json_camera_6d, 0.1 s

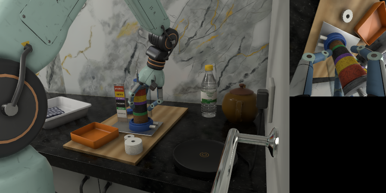R -3 29 834, -25 87 42, -84 -41 34, 62, tips 0 -25 146, 40 23 146, -40 23 146. Base. Camera 369, -7 -96 -28
{"arm": {"position": [-0.003, 0.029, 0.834], "rotation": [-0.474, 0.272, -0.838, -0.844, -0.410, 0.344], "gripper": 0.062, "thumb": [0.000, -0.025, 0.146], "index": [0.040, 0.023, 0.146], "middle": [-0.040, 0.023, 0.146]}, "base": [0.000, 0.000, 0.000]}

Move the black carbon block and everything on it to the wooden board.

{"arm": {"position": [-0.003, 0.030, 0.834], "rotation": [-0.474, 0.271, -0.838, -0.844, -0.411, 0.344], "gripper": 0.060, "thumb": [0.000, -0.024, 0.146], "index": [0.037, 0.021, 0.146], "middle": [-0.037, 0.022, 0.146]}, "base": [0.000, 0.000, 0.000]}
